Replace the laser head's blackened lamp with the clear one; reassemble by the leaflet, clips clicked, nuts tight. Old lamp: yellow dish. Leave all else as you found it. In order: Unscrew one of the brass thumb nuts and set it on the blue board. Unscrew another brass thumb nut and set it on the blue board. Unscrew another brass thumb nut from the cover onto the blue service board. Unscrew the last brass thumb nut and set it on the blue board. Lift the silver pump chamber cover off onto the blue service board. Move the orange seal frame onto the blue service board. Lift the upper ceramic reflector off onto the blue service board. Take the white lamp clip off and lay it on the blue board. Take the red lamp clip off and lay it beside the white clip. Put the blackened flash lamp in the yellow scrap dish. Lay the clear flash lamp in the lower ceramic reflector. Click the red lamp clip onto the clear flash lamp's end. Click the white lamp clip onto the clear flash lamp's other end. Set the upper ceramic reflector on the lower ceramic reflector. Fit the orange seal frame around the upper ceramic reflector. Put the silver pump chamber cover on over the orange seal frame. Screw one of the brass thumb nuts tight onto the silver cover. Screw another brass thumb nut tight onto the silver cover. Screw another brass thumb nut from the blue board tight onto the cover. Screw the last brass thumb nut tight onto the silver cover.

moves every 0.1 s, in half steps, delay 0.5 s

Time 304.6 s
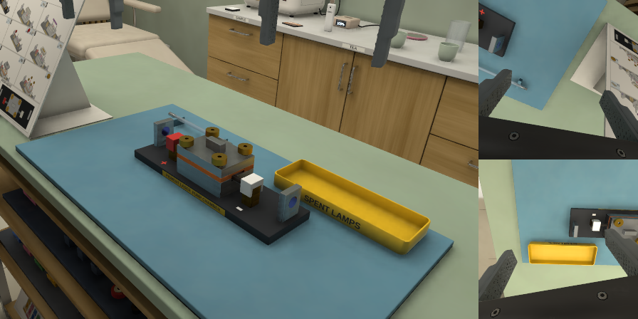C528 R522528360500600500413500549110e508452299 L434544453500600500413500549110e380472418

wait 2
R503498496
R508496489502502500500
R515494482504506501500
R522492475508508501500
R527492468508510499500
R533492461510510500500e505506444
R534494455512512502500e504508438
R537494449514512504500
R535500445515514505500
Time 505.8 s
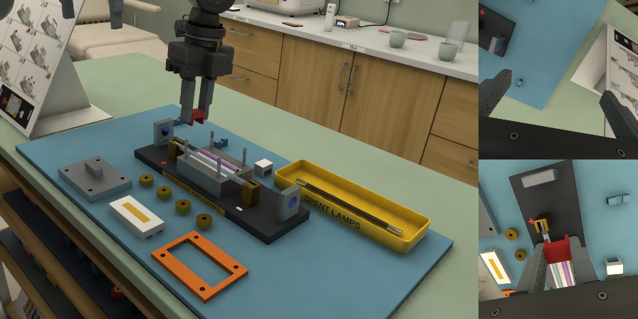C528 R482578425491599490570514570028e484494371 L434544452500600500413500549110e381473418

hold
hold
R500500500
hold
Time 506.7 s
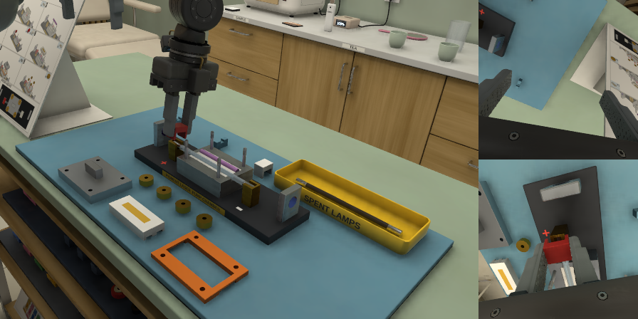C528 R477584424488598488569517570028e484497372 L434544453500600500413500549110e381473418

R497502495
R497500495503500496500
R498500498507500493500
R498502498509500491500
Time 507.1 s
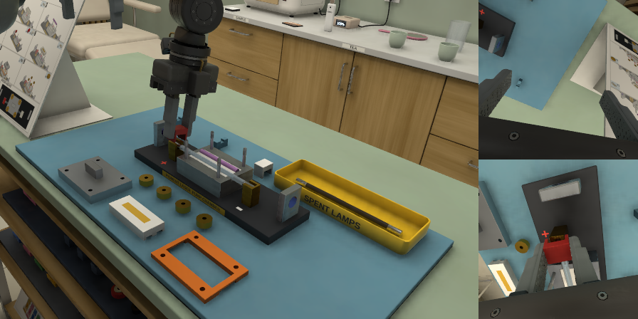C528 R477585424488598487569517570028e484499372 L434544453500600500413500549110e381473418

R498504498512500488500
R498506498512500486500
R498506500514500488500
R498506500509500493500
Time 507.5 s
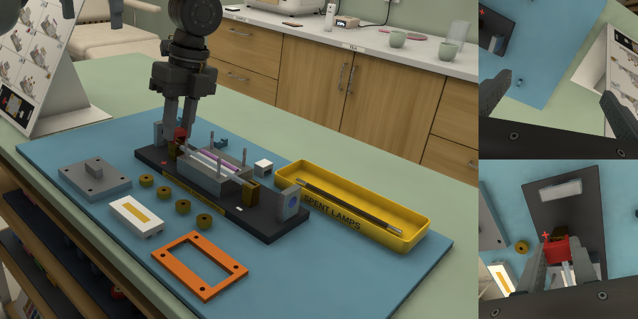C528 R477586423489599488569516570028e485498371 L434544453500600500413500549110e381473418

hold
hold
hold
R500506500
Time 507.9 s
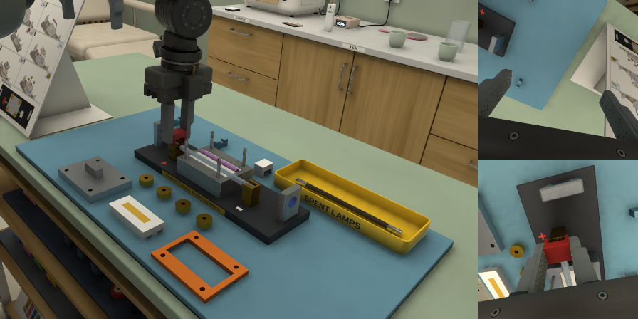C528 R477587423497600496570505571028e490497368 L435544453500600500413500549110e381473418

R500514500
R500518500
R500518500
R500520500
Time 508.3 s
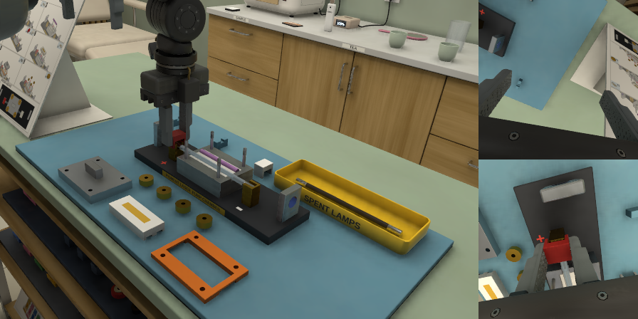C528 R477587423500600500570500571028e492497367 L435544453500600500413500549110e381473418

hold
R500514500
R500508500
R500502500
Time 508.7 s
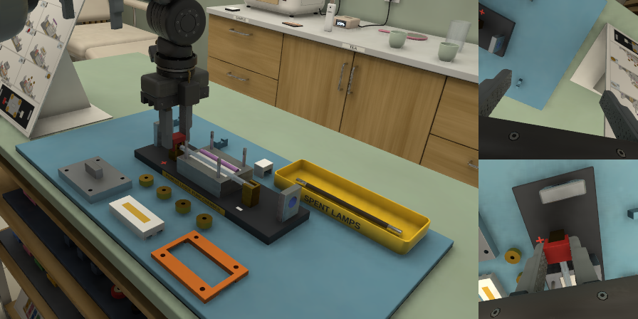C528 R477589423500600500570500571028e492498367 L434544453500600500413500549110e381473418

R500496500
hold
hold
hold
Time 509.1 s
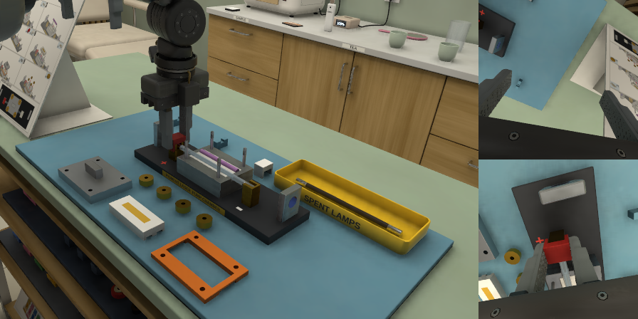C528 R477589423500600500570500571028e491498367 L434544452500600500413500549110e381473418

R500496500500500498516
hold
hold
hold
hold
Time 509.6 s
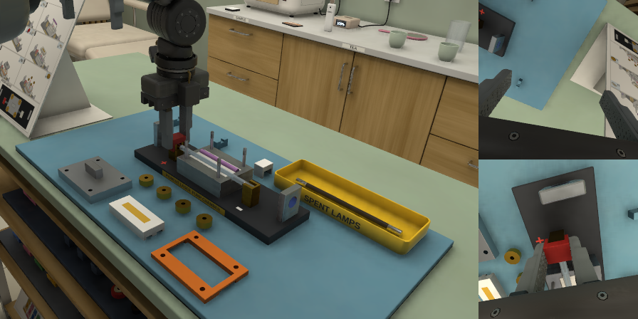C528 R477589423500600500570500571028e492498367 L434544453500600500413500549110e381473418

hold
R500494500
R500486500
R498474500
R498464498
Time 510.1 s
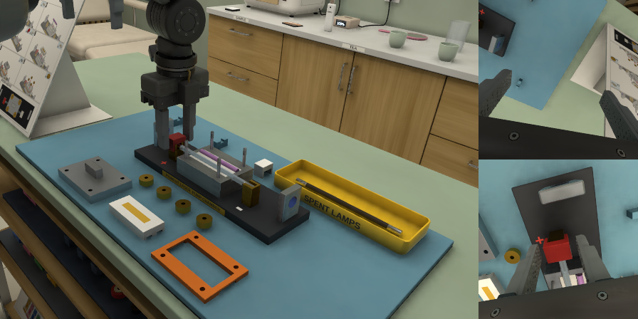C528 R477588423500600500570499571044e491497367 L434544453500600500413500549110e381473418

R517458497
R547458495
R576466494
R592480493
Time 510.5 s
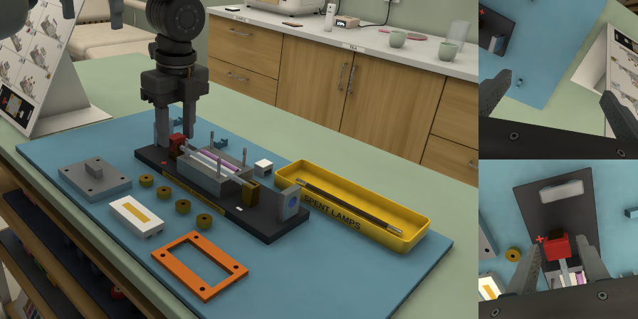C528 R477587423501600500570499571044e491497367 L435544453500600500413500549110e381473418

R601494492
R603506492
R601518492
R599530492500500500500
